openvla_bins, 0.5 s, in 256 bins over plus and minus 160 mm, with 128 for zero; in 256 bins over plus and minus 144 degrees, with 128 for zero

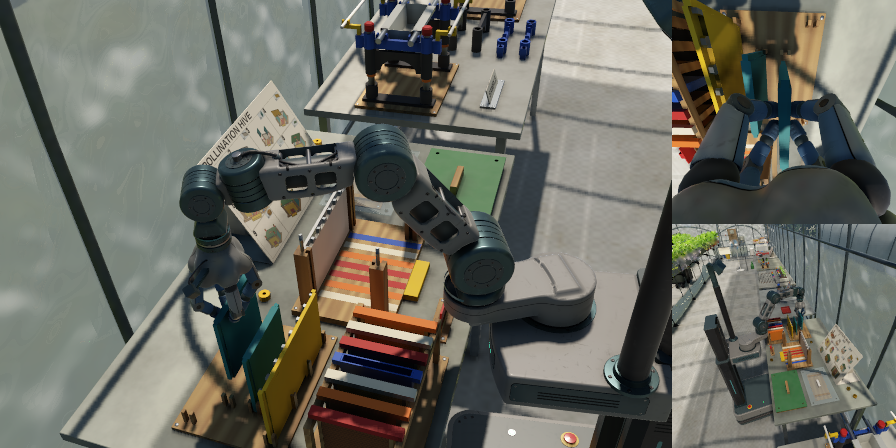R -193 155 1227, 7 78 62, -46 -53 71, 17, tips 0 -18 156, 19 0 156, 0 18 156, -18 0 156. Base. Camera 1061, -7 -78 -62

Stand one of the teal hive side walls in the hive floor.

157 41 136 127 122 124 4 128 128 128 128 128 128 128 128 128 128 128 128 128 128 128
